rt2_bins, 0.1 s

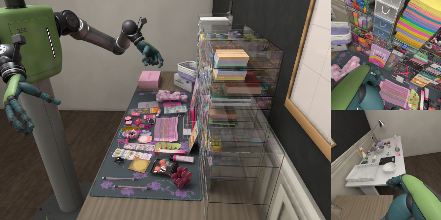R 500 -293 345, 72 25 -65, 25 -96 -10, 96, tips 15 -12 123, 21 106 124, 4 106 125, -13 107 122, -28 104 102. L 500 303 302, 44 -60 -67, -48 -79 39, 43, tips 15 -5 123, 16 -83 116, 6 -44 74, -10 -40 66, -22 -39 60. Camera 1064 -628 655, -42 77 -48, 89 46 -2

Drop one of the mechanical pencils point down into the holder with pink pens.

0 128 128 128 128 128 128 0 128 128 128 128 128 128 128 128 128 128 128 128 128 128 128 136 109 114 129 129 106 177 129 126 126 129 131 128 128 128 128 128 128 128 128 128 128
